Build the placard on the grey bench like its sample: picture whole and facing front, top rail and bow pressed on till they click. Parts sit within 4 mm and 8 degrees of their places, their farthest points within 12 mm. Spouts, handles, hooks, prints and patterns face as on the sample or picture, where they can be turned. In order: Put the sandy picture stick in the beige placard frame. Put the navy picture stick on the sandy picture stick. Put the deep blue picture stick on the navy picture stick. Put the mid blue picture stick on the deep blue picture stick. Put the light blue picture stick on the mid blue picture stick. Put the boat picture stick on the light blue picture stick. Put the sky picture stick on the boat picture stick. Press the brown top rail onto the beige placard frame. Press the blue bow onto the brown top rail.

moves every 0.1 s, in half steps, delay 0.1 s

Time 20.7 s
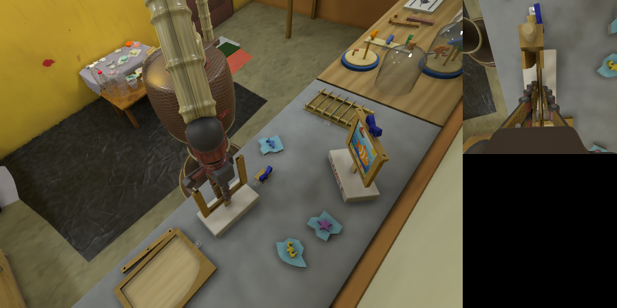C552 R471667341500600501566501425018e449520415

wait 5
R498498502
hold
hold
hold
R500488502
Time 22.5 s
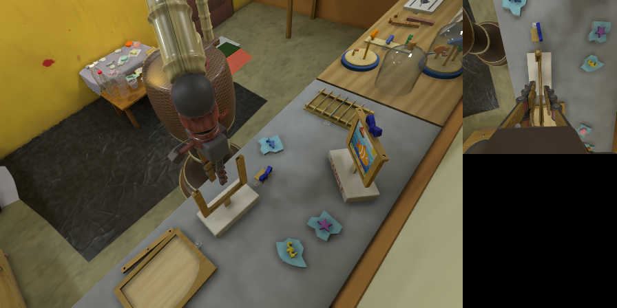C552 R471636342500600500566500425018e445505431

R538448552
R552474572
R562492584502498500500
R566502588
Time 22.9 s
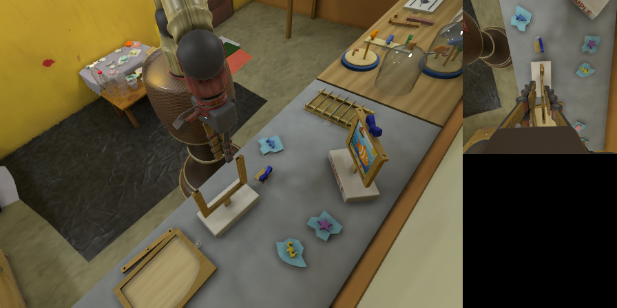C552 R481627354500600500566500425018e447500443

R566504588500498498500
R564508588500498498500
R564514590
R564522588502498500500
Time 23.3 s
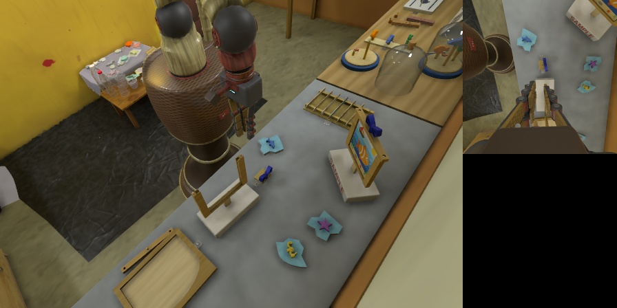C552 R495628373500600499567500426018e450497453

R564528586
R562534584502498498500
R560538582
R560538582502498498500
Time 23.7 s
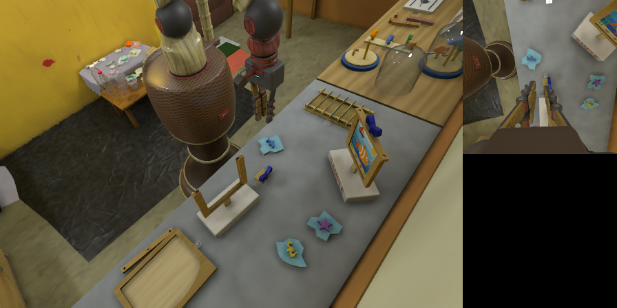C552 R510635391499600500568500427018e455498457

R562538582502496498500
R560540582
R560540582500498498500
R560540582
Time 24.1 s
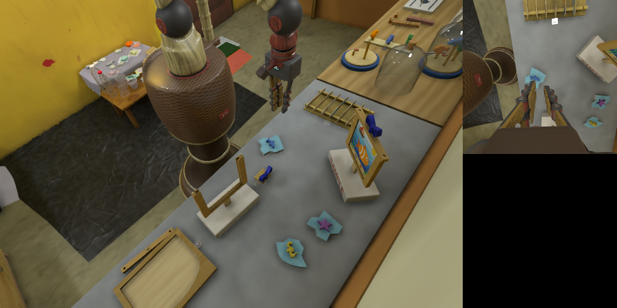C552 R524643408499600500570500428018e463500460

R560542584502498498500e582530488
R560540582
R562540580502498498500
R560542582
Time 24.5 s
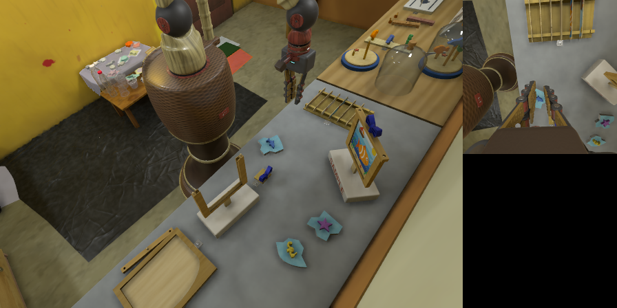C552 R538652426499600499570500429018e474503463

R560540582502498498500
R560540582
R560540582502498496500
R560540582
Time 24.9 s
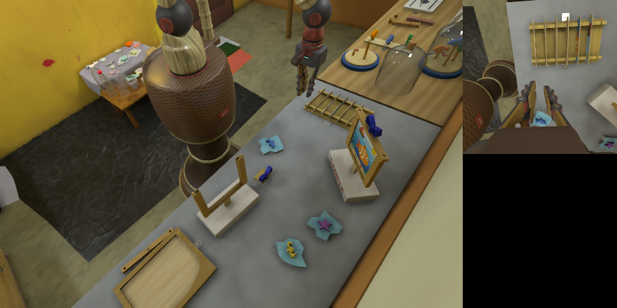C552 R551661444499600500571501430018e486509468

R558540578500498498500
R548540566
R536542550502498498500
R520538528
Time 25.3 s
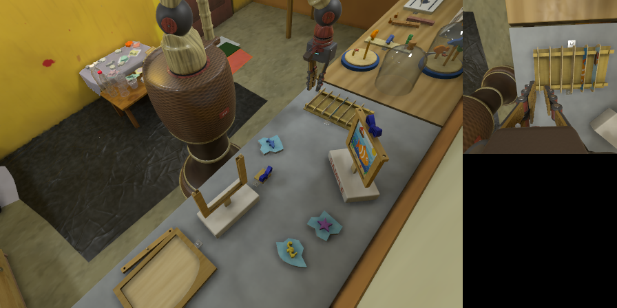C552 R563669459499600499572500431018e497517474

R508532512
R502522504
R498512502
hold
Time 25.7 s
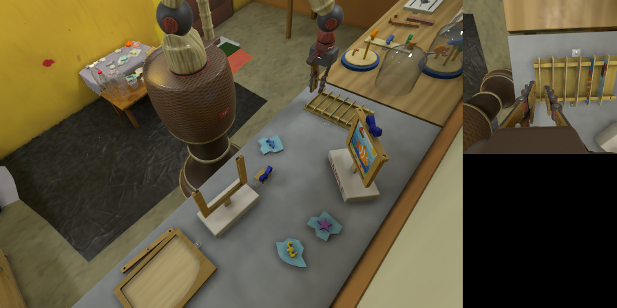C552 R566675462500600500573500431018e501520474

hold
hold
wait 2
R496500498
hold
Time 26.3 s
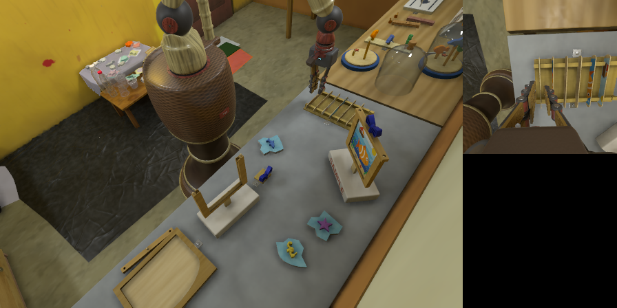C552 R566676462500600500573500431018e501520474

R496500498
hold
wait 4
R498506502
R498518502
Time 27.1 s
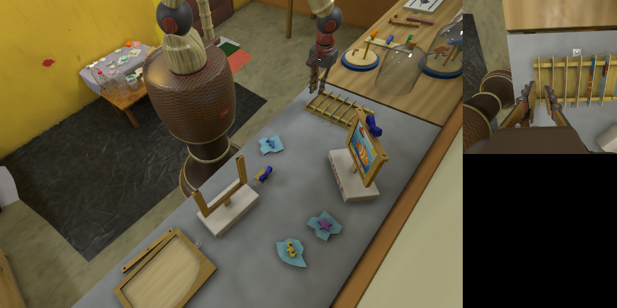C552 R566676461500600500573500431018e501520473

R498530502
R498534502
R498530500
R498522500
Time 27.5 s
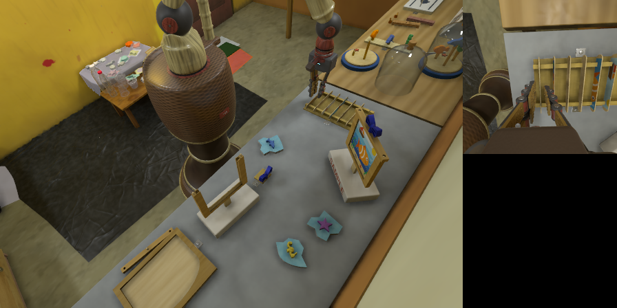C552 R566683462500600500573500431018e505525473

R496512500
R496506502
hold
hold
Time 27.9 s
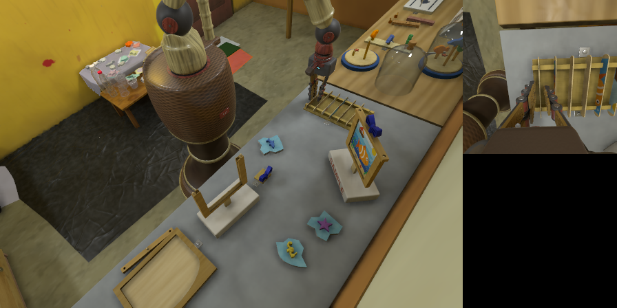C552 R566685462500600500573500431018e506526473

R496500500500500500482
hold
hold
R498498500
hold
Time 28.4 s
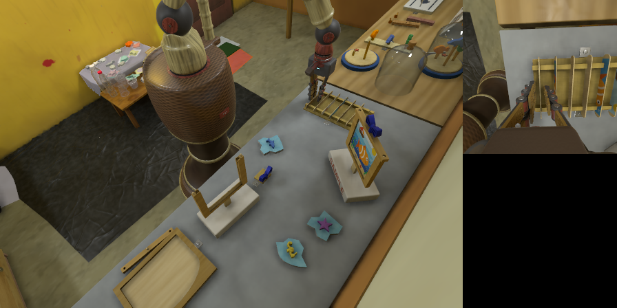C552 R566686462500600500573500431018e506526473

hold
hold
hold
hold
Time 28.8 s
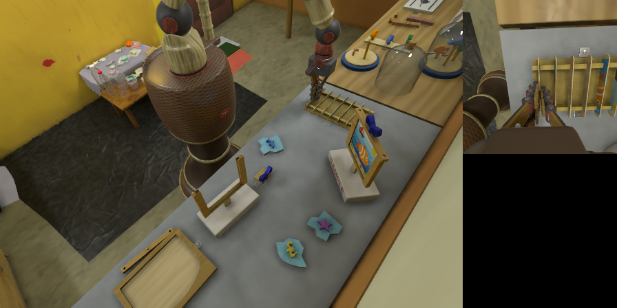C552 R566686462500600500573500431001e506526473

hold
hold
hold
R496488500
R496474500
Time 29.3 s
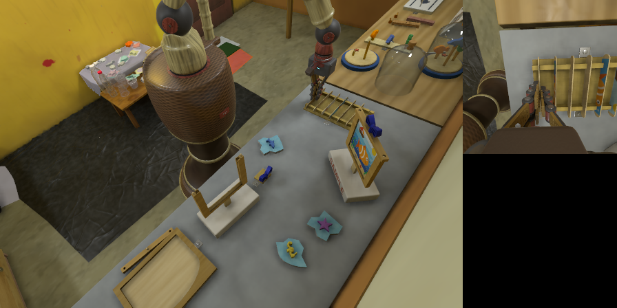C552 R566685462500600500573500431001e506526473

R496452498
R492434494
R480422478
R464420462500502500500
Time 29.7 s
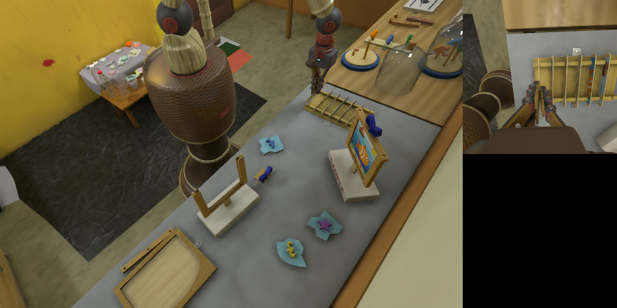C552 R564672460500600500573500431001e497517473

R450432444
R440448430
R436458424500502502500
R434460424
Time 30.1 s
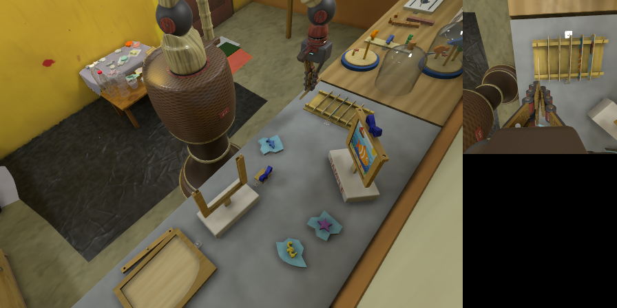C552 R552659445501600501572500430001e484508468

R434460424498502502500
R434460424
R434460424498502502500
R432460422
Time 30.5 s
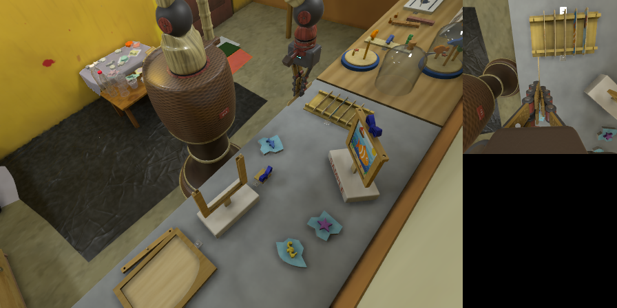C552 R538651429501600501571500429001e471502464

R434460422498502502500
R432460422
R434460422498502502500
R434460422
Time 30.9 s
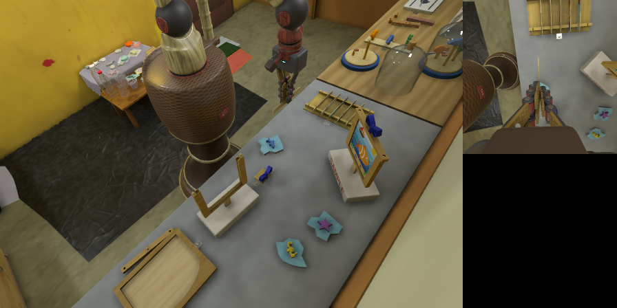C552 R524642412501600501570500428001e461498461

R432460422
R432460422498502502500
R432460422
R432464420
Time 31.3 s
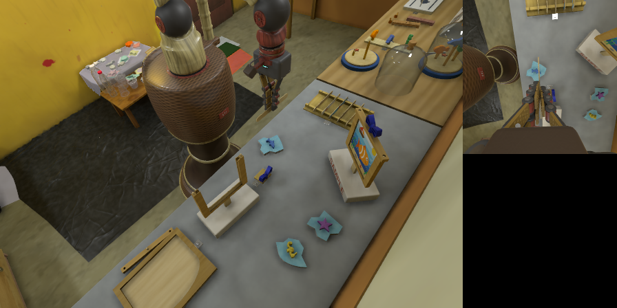C552 R510633396501600500569500428001e453495460

R432468418500502502500
R432472418
R430480418498502502500
R428488418
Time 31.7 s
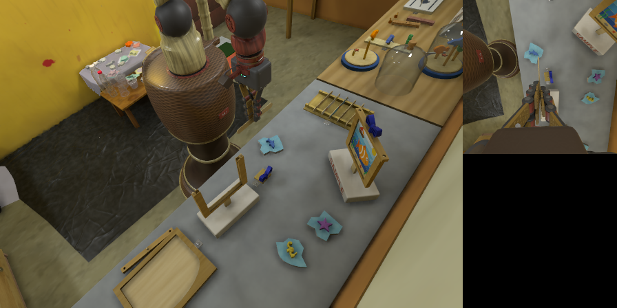C552 R495627378500600501568500427001e448495455

R428494416498502500500
R428498416
R430500416498502502500
R432502420
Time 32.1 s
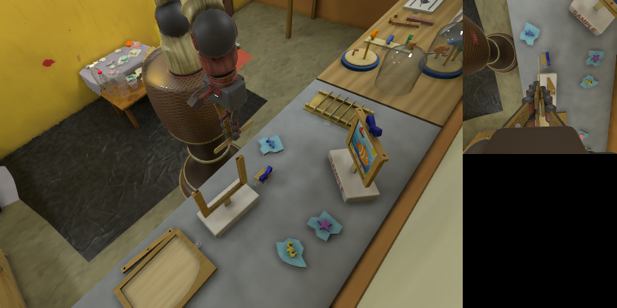C552 R480626360501600501567500426001e445497446

R440504430
R450504444498502502500
R464504460
R476502474
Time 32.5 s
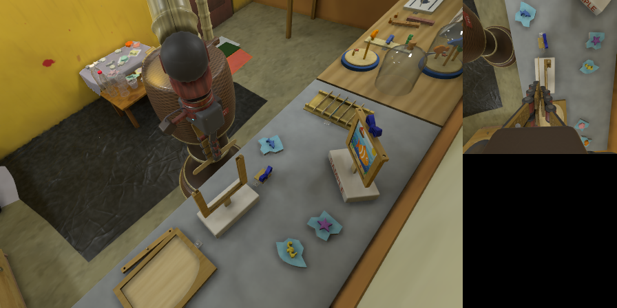C552 R469627348500600500566500425001e443500437

R486500486500500500500
R492500494
hold
hold
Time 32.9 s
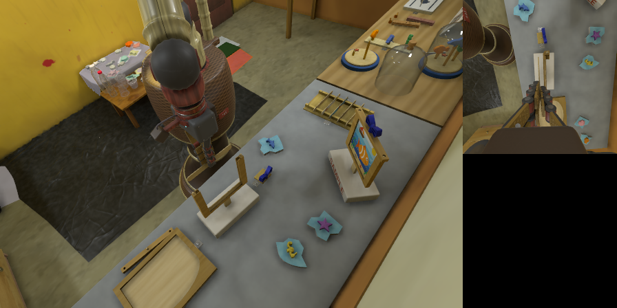C552 R467627345500600501566500425001e443501435

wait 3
R500498504
R500498506
R500498506
hold
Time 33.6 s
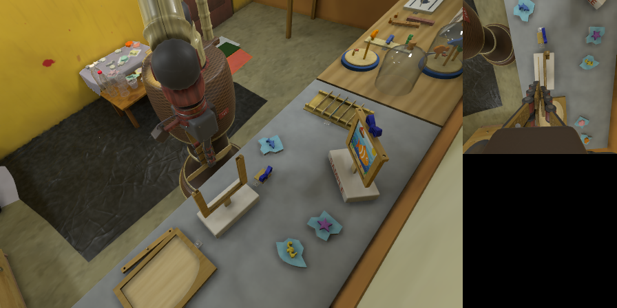C552 R467627345500600500566500425001e443501436

hold
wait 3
R506502496
R514506490
R518516486
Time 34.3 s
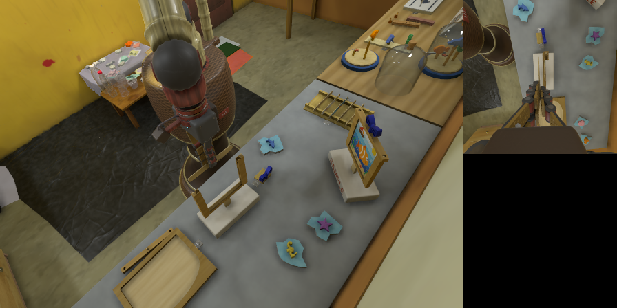C552 R469628344500600501566501425001e444502434

R516522484
R508528492
R502530500
R498532504
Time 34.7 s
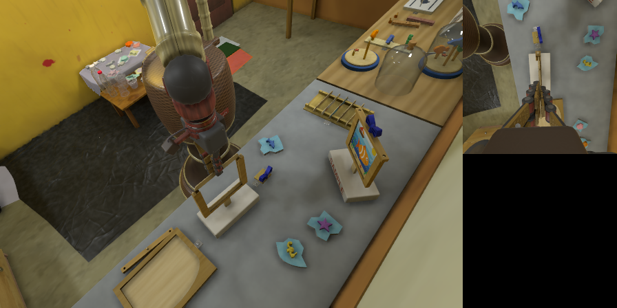C552 R471634341500600501566501425001e445505429

R498534504
R498542504
R500554502
R500562502
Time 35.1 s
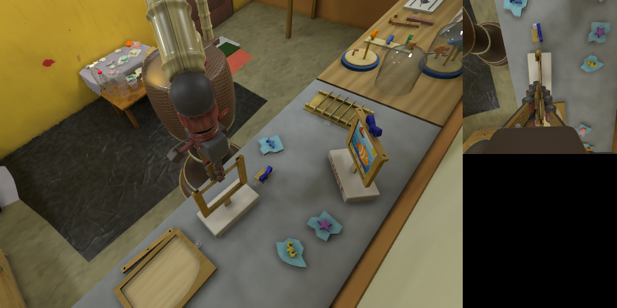C552 R471644341500600501566501425001e446509425

R498564504
R498560504
R498556504
R500544504
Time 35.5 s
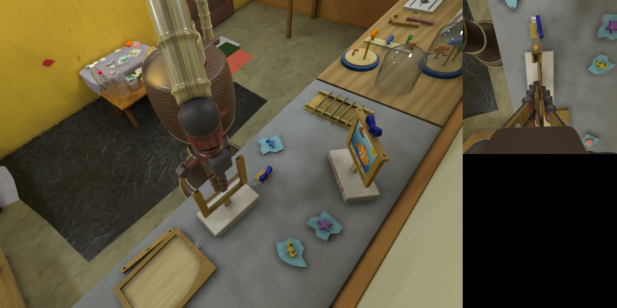C552 R471657341500600501566501425001e448515419

R498532504
R498516504
R498506504
R500502504
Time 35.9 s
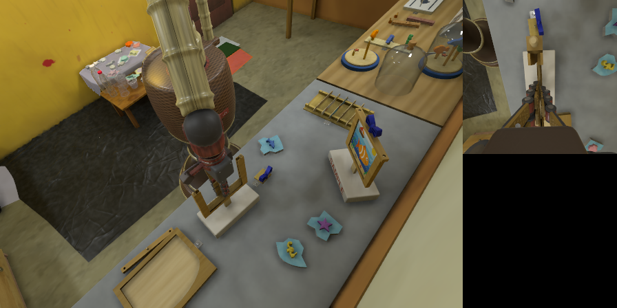C552 R471662341500600500566500425001e449517417

hold
hold
R498502504500500500512
hold
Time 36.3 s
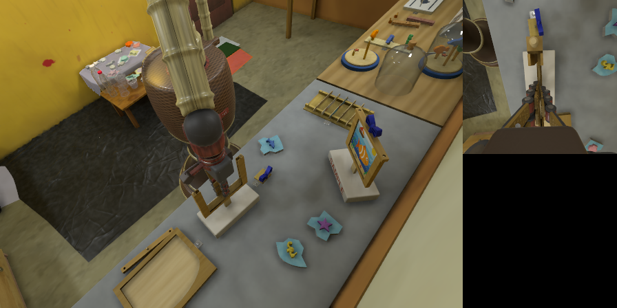C552 R471662341500600500566500425001e449517417

hold
hold
R500498502
hold
